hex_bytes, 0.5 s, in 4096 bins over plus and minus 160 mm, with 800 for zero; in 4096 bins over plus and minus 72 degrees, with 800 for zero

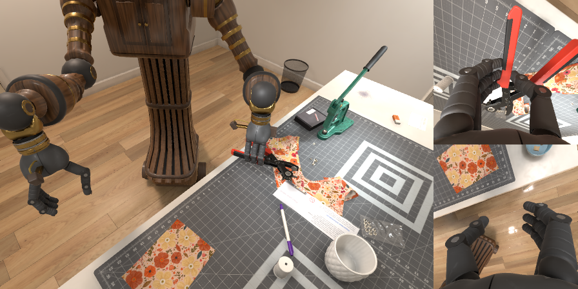R -346 533 311, 22 94 -26, -86 6 -50, 62, tips 0 -41 145, 23 39 146, 0 39 146, -23 39 146. L 162 620 531, 5 98 -19, 40 15 91, 10, tips 0 15 145, 23 -12 146, 0 -13 147, -23 -14 146. Camera 740, 3 73 69, 100 -4 0

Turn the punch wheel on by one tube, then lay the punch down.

8008008008008008008348008008008008008008008008008008008005A4B53AC673F880570FFF800800800800800800800800800800800800
